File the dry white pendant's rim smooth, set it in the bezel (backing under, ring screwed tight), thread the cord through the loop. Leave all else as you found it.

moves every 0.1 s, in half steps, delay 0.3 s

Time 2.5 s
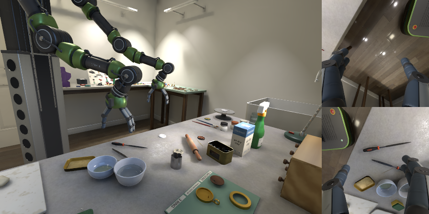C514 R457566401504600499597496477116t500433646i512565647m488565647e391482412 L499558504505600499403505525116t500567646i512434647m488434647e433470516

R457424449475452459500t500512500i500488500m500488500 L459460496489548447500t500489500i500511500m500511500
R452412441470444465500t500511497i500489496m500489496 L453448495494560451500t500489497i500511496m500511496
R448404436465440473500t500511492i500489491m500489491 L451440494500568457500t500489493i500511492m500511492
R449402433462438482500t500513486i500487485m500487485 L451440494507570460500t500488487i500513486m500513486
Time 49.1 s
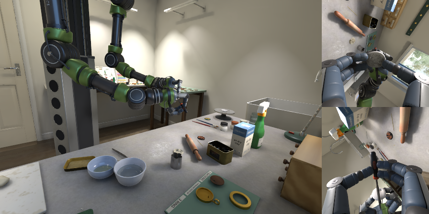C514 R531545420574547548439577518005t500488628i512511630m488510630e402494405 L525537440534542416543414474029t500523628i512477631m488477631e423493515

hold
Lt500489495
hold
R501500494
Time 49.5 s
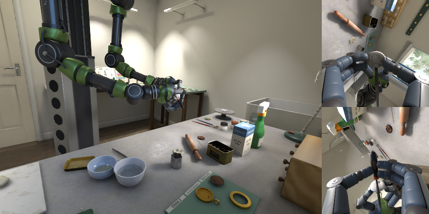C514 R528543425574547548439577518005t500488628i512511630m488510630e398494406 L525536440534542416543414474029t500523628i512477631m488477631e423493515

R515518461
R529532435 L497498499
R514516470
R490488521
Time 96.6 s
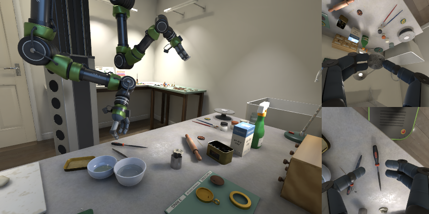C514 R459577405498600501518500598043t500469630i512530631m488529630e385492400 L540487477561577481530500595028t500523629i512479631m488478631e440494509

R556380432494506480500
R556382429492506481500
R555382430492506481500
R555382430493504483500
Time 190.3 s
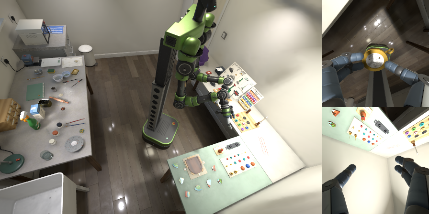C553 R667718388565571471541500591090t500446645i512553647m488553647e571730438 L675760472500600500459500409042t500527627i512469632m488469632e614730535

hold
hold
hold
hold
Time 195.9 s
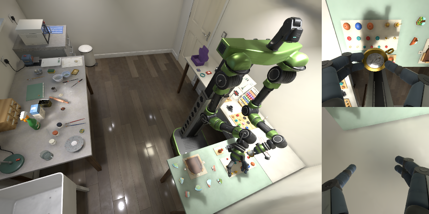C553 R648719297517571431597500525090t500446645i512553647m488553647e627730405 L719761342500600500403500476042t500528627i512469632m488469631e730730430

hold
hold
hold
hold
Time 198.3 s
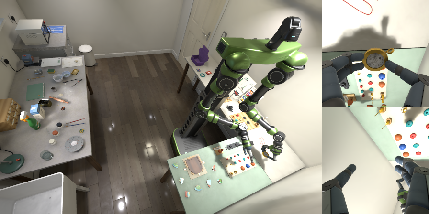C553 R715761337540567438524558578090t500446645i512553647m488553647e616730419 L784792353502600496526496404042t500528627i512469632m488470631e729730443

R613572570487452528500 L528570503510486507500
R613572570486452529500 L512540501
R607568568485454526500
R577548550490466520500 L498504503
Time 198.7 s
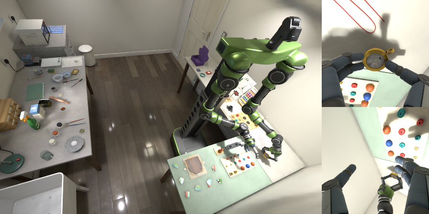C553 R734773348545569443494566575090t500446645i512553647m488553647e624730416 L797807355501600497549497413042t500528627i512469632m488470631e733730438

R540526530 L496498502501500498500
hold
hold
hold
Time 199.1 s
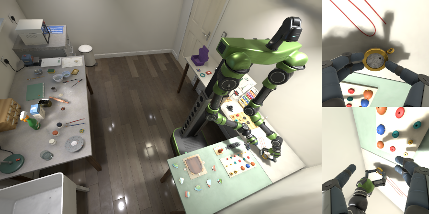C553 R750783358547572449468568566090t500446645i512553647m488553647e636729413 L798811355500600500550500413042t500528627i512469632m488470631e736730434

hold
hold
hold
hold
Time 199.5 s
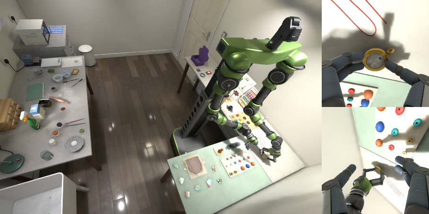C553 R751784358548572450466568565090t500446645i512553647m488553647e637729413 L797811355500600500550500413042t500528627i512469632m488470631e736730434

R497498500
R496500499
hold
hold
L499498502
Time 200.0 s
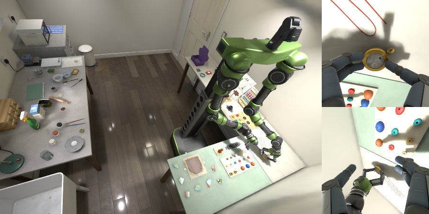C553 R751784358548572450466568565090t500446645i512553647m488553647e637729413 L797811355500600500550500413042t500528627i512469632m488470631e736730434

R499498502
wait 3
L499500502500498500500
L502504504
L504508505500496500500
L504510505500496500500
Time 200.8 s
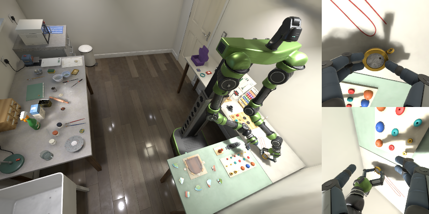C553 R751784358548572450466568565090t500446645i512553647m488553647e637729413 L798811355500600500550500413042t500528627i512469632m488470631e736730434

L502510504500496500500
L502510504
L500510503
L500510503
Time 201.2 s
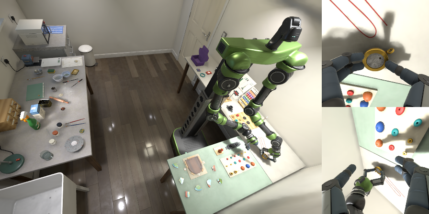C553 R751784358548572450466568565090t500446645i512553647m488553647e637729413 L798812355500600500552500414042t500528627i512469632m488470631e737730434

L499512502
L499512502
L497512500
L497510500
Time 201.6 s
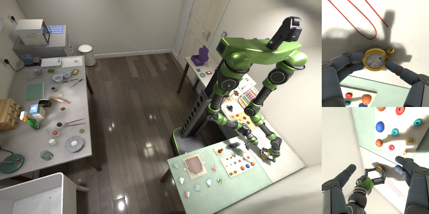C553 R751784358548572450466568565090t500446645i512553647m488553647e637729413 L799814356500600500552500415042t500528627i512469632m488470631e737730433

L497510500
L499510502
L499498502
hold
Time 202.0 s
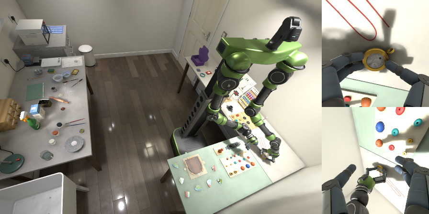C553 R751784358548572450466568565090t500446645i512553647m488553647e637729413 L799817356500600500552500415042t500528627i512469632m488470631e738729433

hold
hold
hold
hold
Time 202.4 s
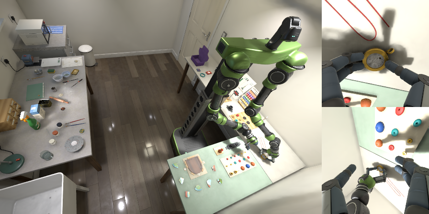C553 R751784358548572450466568565090t500446645i512553647m488553647e637729413 L799817356500600500552500415042t500528627i512469631m488470631e738729432

Lt500484493i500514496m500515494
Lt500493497i500506498m500507497
Lt500501500i500500501m500499500
Lt500502500i500498503m500498500
Lt500503502i500497505m500496502
Lt500504503i500497505m500496503
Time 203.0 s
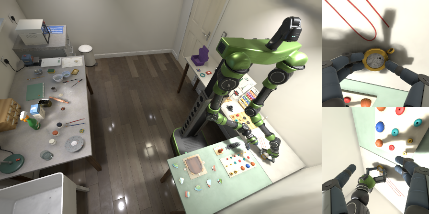C553 R751784358548572450466568565090t500446645i512553647m488553647e637729413 L799817356500600500552500415042t500528627i512469632m488470631e738729432

Li500498504
Lt500503502i500500499
L496498502t500502502i500502498
L498478503500502500500i500502497
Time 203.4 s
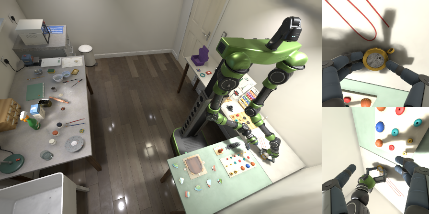C553 R751784358548572450466568565090t500446645i512553647m488553647e637729413 L799817356500600500552500415047t500530628i512466636m488467633e738729432

L498448503500508500500
L500430503500532500500t500501501m500499501
L501430506500564500500t500501502i500499500
L502438507500592500500t500502502i500498500m500500501
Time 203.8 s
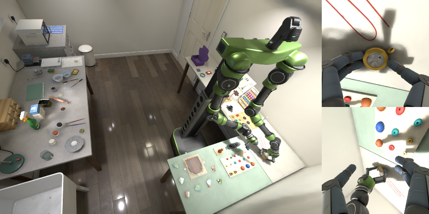C553 R751784358548572450466568565090t500446645i512553647m488553647e637729413 L799816356500600500552500415050t500534631i512467635m488465634e738730433

L508444509498612499500
L515450514497622500500
L522462521497626500500i500499500
L527474528499628502500
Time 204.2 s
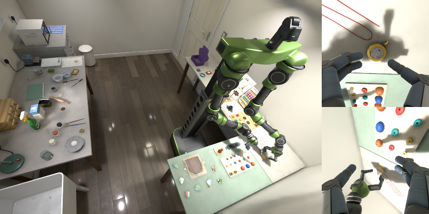C553 R751784358548572450466568565090t500446645i512553647m488553647e637729413 L799805357500600501521501402053t500535633i512466635m488464635e737730435

L532488534500628500500
L534502535500628500500
L531516536500628500500
L522518527500610503500
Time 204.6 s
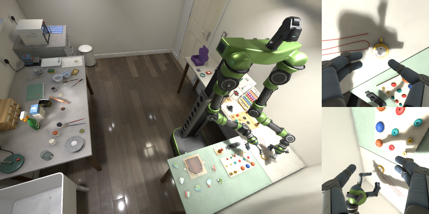C553 R751784358548572450466568565090t500446645i512553647m488553647e637729413 L803800360501600500453500412054t500536633i512466634m488465635e744729431

L512512517500572503500
L504504508
hold
hold
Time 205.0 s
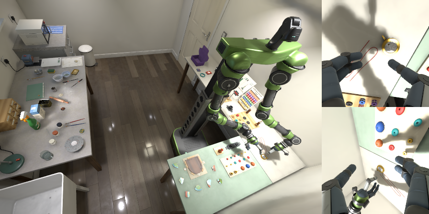C553 R751784358548572450466568565090t500446645i512553647m488553647e637729413 L808802365501600499408500460054t500536633i512465634m488465635e755725423

hold
hold
Lt500505504i500495504m500496503
Lt500517511i500484511m500484510
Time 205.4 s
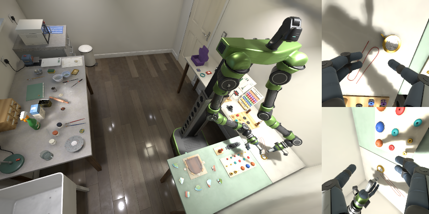C553 R751784358548572450466568565090t500446645i512553647m488553647e637729413 L808803366500600500405500468054t500536633i512465634m488465635e758723421

Lt500530512i500475512m500476512
Lt500530508i500472508m500472508
Lt500523502i500476502m500476502
hold
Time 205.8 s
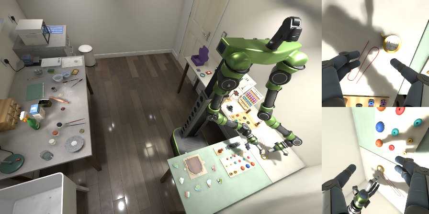C553 R751784358548572450466568565090t500446645i512553647m488553647e637729413 L808803366500600500405500468075t500547641i512455642m488455642e758723421

hold
hold
L501490506t500497500i500504500m500504500
L506482509t500488500i500512500m500513500
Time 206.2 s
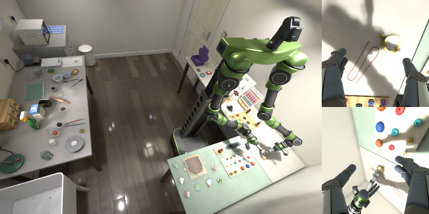C553 R751784358548572450466568565090t500446645i512553647m488553647e637729413 L808803366500600500405500468126t500575646i512426646m488426646e758723421

L511478516i500512500
L516480519t500489500i500511500m500512500
L519484522t500489500i500511500m500512500
L520490523t500489500i500511500m500512500
L520494523t500490500i500511500m500512500
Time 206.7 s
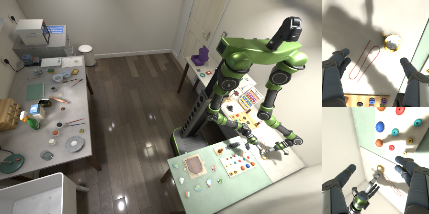C553 R751784358548572450466568565090t500446645i512553647m488553647e637729413 L809801367500600500405500468112t500566646i512436647m488437647e758723422

L519498524t500490500i500511500m500512500
L519502524t500489500i500511500m500512500
L520504523t500489500i500512500m500512500
L517510520t500489500i500512500m500512500
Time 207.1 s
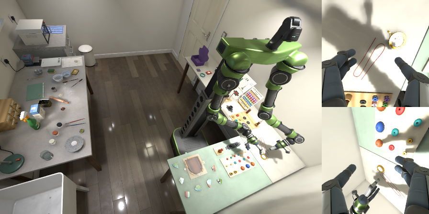C553 R751784358548572450466568565090t500446645i512553647m488553647e637729413 L813799370500600500405500468087t500553646i512449647m488450647e759723423

L515518516t500489500i500512500m500512500
L509524514t500488500i500512500m500512500
L506528509t500487500i500512500m500510500
L502528507t500494500i500506500m500505500
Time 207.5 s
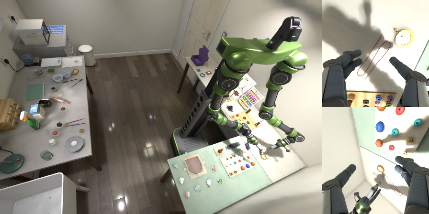C553 R751784358548572450466568565090t500446645i512553647m488553647e637729413 L816800373500600500405500468060t500540646i512462647m488464647e762722423

L500528503t500494500i500505500m500504500
L500520503t500493498i500505499m500505499
Lt500497500i500502500m500501500
Lt500499500
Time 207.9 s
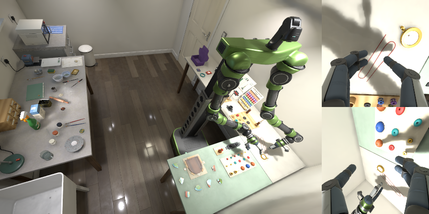C553 R751784358548572450466568565090t500446645i512553647m488553647e637729413 L818804375500600500405500468034t500527646i512475647m488476647e764722423

hold
L496498502
hold
hold
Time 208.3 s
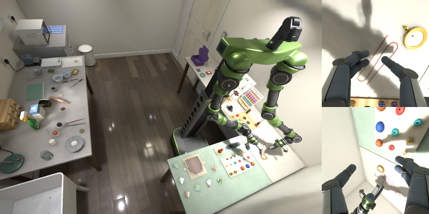C553 R751784358548572450466568565090t500446645i512553647m488553647e637729413 L818807375500600500405500468028t500523646i512478647m488478646e765721422

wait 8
L502508501500502500500t500494500i500506500m500505500
L503518502500504500500
L504526501500506500500m500505500
L504528501t500496499i500503499m500503499
L502530501t500499500i500501500m500502500
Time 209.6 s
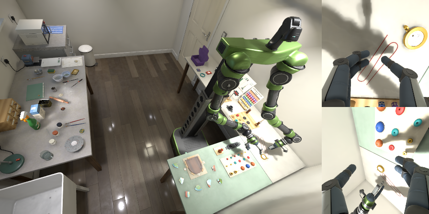C553 R751784358548572450466568565090t500446645i512553647m488553647e637729413 L818808375500600500405500468024t500521646i512480647m488480647e765721422

L499528502
L499524502
L496518502
L499510502
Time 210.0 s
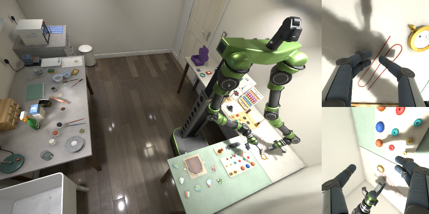C553 R751784358548572450466568565090t500446645i512553647m488553647e637729413 L819813375500600500404500471016t500516645i512484647m488484646e769719420

L496510502
hold
Lt500501500
hold
